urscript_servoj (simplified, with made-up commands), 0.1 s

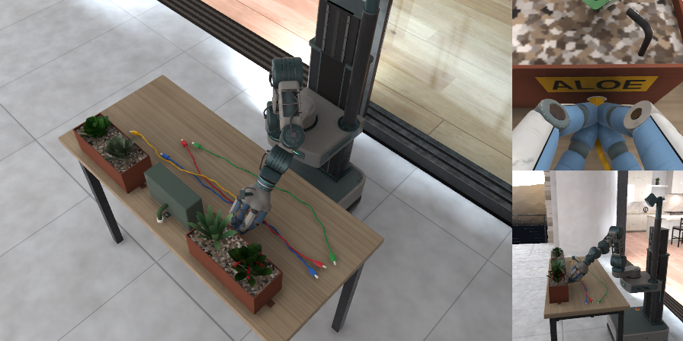R joints -19 -30 7 116 33 23 161, 631 265 60, 67 0 -74, -52 -71 -47, 3, tips 0 -10 159, 10 0 160, 0 12 158, -11 0 159. Torso joints 362. Camera 1175 915 1415, -43 -45 -78, -72 70 -1
servoj([-0.3362, -0.5150, 0.1164, 2.0272, 0.5806, 0.3927, 2.8064])
rq_move(250)
set_thumb([0.000, -0.010, 0.159])
set_index([0.010, 0.000, 0.160])
set_middle([0.000, 0.012, 0.158])
set_ring([-0.011, 0.000, 0.159])
set_torso([0.362])

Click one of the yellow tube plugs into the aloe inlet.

servoj([-0.3383, -0.5168, 0.1131, 2.0322, 0.5838, 0.3929, 2.8083])
rq_move(255)
set_thumb([0.000, -0.004, 0.155])
set_index([0.000, 0.000, 0.155])
set_middle([0.000, 0.004, 0.155])
set_ring([-0.002, 0.000, 0.155])
